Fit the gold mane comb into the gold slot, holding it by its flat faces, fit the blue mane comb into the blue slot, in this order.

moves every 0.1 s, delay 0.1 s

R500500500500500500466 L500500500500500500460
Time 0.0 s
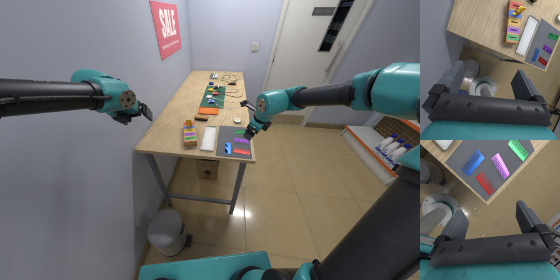C542 R551602383496592539565472571094 L427576371510585552599485506094

R503502504503500498500 L500500503499496498460
R507505511507499494500 L500500509498490494460
R510508519511497490500 L501501515496483489465
R511508526516495487500 L502501520494476485500
R508505528518492488500 L502501522494474484500
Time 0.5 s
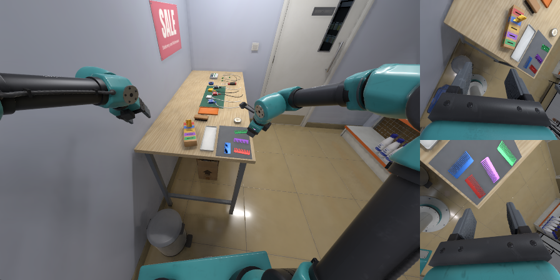C542 R555605391506584554557453568060 L427577377511586550591471530056

R504502530519490489500 L502502523493473483500
R499501528518488491500 L503502522493473484500
R494501527516485493500 L504503522493473484500
R485501525515481494500 L504503522493472484500
R472503523512476494500 L504504522493473485500
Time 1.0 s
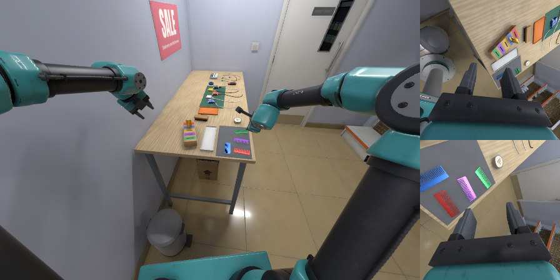C542 R553606406500562579530425559060 L429578390514589544550455574048

R460505517509472494500 L505505521492473485500
R451507508506471494500 L505506521492473485500
R448507502504471494500 L505505520493474485500
R456506499504476496500 L505505516494478488500
R460505498505478497500 L504505515494480489500
